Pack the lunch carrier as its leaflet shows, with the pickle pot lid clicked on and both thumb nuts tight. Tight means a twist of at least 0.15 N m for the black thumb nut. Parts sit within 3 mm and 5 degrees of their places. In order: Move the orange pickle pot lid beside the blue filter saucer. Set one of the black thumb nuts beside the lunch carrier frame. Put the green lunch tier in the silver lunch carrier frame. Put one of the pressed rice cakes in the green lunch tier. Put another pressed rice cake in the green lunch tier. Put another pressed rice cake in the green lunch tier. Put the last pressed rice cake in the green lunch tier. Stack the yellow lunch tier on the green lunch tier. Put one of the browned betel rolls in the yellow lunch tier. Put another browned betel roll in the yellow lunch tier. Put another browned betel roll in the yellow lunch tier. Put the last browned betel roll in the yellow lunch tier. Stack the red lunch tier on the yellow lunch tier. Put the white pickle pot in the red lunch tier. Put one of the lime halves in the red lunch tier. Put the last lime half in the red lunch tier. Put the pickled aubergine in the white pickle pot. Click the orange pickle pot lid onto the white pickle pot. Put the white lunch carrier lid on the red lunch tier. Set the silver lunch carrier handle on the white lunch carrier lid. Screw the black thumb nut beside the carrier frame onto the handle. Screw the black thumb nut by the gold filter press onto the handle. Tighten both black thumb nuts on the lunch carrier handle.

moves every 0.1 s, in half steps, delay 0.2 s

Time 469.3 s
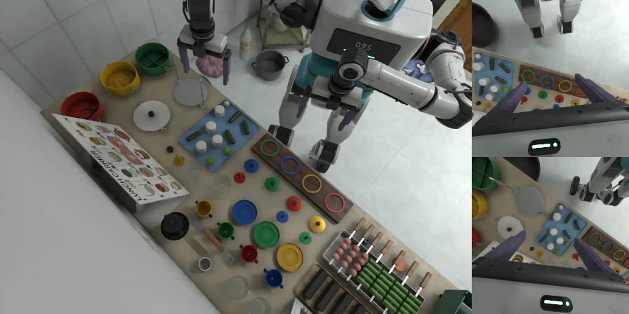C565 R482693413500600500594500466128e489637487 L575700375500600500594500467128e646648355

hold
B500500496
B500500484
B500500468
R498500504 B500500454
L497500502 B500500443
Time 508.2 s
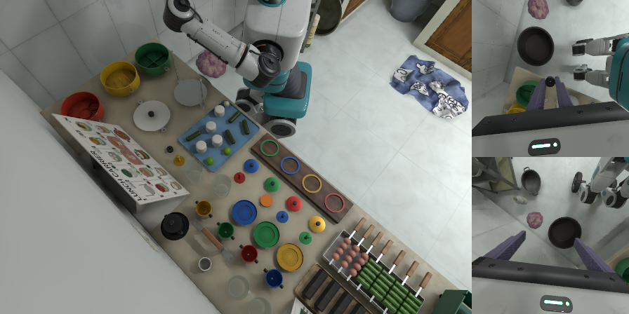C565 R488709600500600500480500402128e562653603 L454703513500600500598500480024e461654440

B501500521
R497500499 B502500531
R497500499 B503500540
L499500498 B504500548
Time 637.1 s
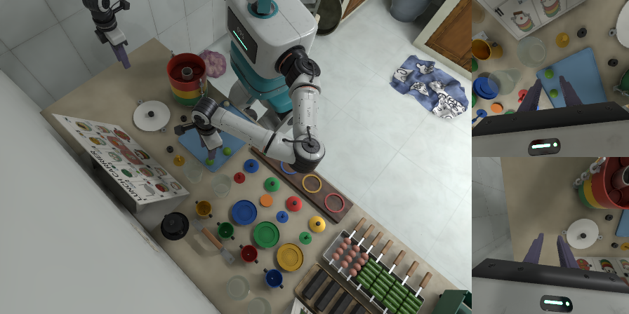C565 R400718448500600500564500423036e430657517 L483742363500600500451500587047e552675333

hold
L499500503
hold
L500500500
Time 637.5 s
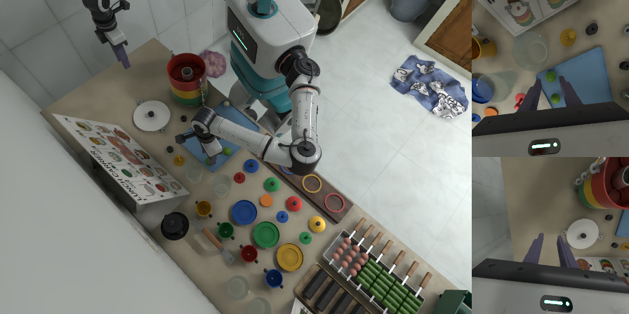C565 R400718448500600500564500423036e431657517 L483748363500600500450500587047e551676333

hold
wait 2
L500524500
L501544502
L501544502
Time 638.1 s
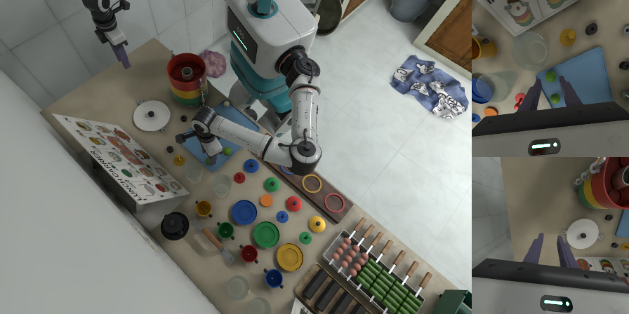C565 R400718448500600500564500423036e430657517 L483748363500600500450500587047e551677333

L500532500
L500516500
hold
hold
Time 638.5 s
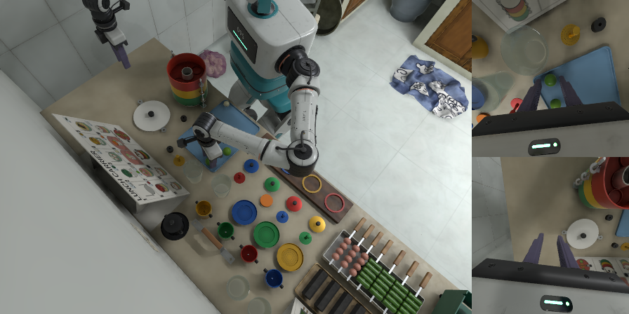C565 R400718448500600500564500423036e430657517 L483757363500600500450500587047e551680333

L500500500500500500481
hold
hold
hold
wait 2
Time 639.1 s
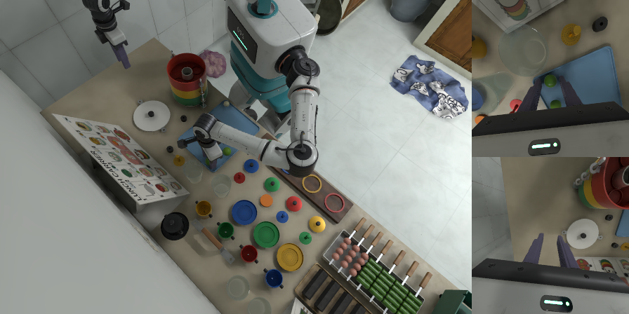C565 R400718448500600500564500423036e430657517 L483757363500600500450500587036e551680333

hold
hold
L500472500
L498444501500498500500
L496420508500496500500
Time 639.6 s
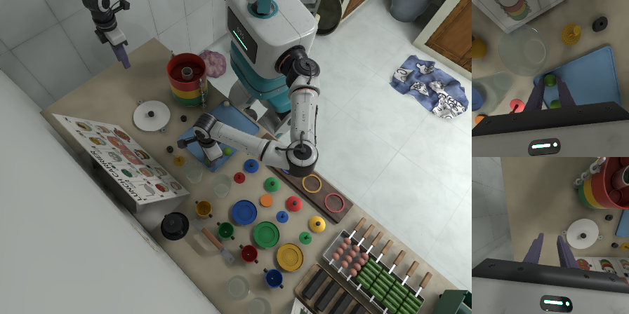C565 R400718448500600500564500423036e431657517 L483755363500600500450500587031e551679333

L494408516500496500500e492460506
L489404527500494500500
L482408538500494500500
L476416551502494499500
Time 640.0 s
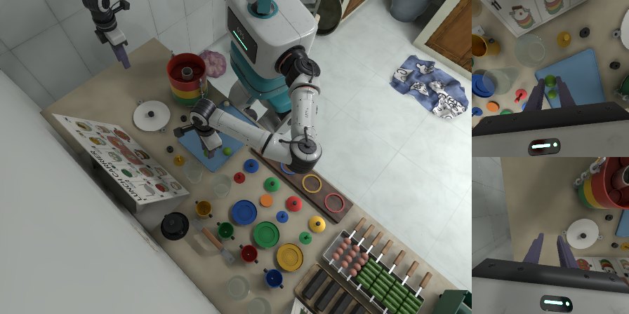C565 R400718448500600500564500423036e430657517 L482735367500600500447500585031e549671334

L474424563502494499500
L470434570500494500500
L465444578500496500500
L462456585500496500500e430456543
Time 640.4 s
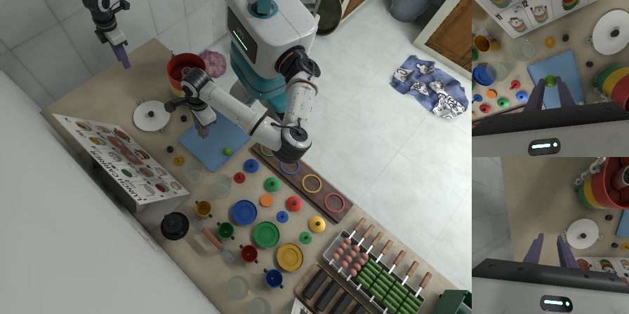C565 R400718448500600500564500423036e431657517 L476718380500600500443500582031e538662339

L462464587500494500500e432458550
L461472590500494500500e433466554
L461478593502494499500e433472558
L459486594501494502500
